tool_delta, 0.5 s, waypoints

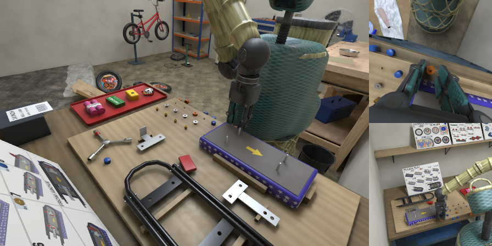R 201 367 558, 0 100 0, 70 0 -72, 32. Camera 415, 3 56 83, 100 -5 0

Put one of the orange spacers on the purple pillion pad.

R500500512500500500500
